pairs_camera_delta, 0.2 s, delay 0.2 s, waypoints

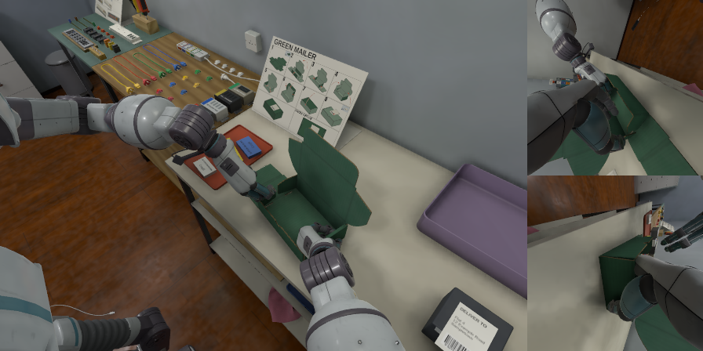R 190 177 818, 68 4 73, -67 -36 65, 3, tips 22 45 153, 29 72 154, 4 65 155. L -14 20 848, 48 16 86, -55 -71 44, 47, tips 21 -24 153, 30 -91 154, 6 -92 154. Base. Camera 778, -7 -65 -75

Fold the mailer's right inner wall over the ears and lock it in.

R: position x=+2 y=+4 z=-1 rotation rx=+6.5 ry=-3.3 rz=+2.3 grip=-3 thumb thumb_x=+1 thumb_y=+22 thumb_z=-9 index index_x=+0 index_y=-12 index_z=-5 middle middle_x=+2 middle_y=-10 middle_z=-5 | L: position x=-78 y=-7 z=+53 rotation rx=+3.8 ry=+10.3 rz=-6.6 grip=+1 thumb thumb_x=+0 thumb_y=+1 thumb_z=+0 index index_x=+0 index_y=+0 index_z=+0 middle middle_x=+0 middle_y=+0 middle_z=+0 | base forward=+0 left=+0 turn_left=+0.0
